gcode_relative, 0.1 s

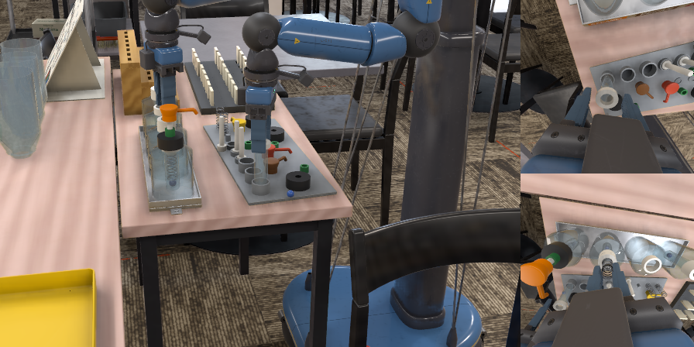R 562 103 177, 0 0 -100, 31 -95 0, 21. L 382 228 125, 0 0 -100, -34 -94 0, 58. Base. Camera 664 1560 697, -19 -88 -43, -98 20 1

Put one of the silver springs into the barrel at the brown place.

T1 G91 G1 X0.0 Y0.0 Z-6.9 A0.0 B0.0 C0.0 S17.8
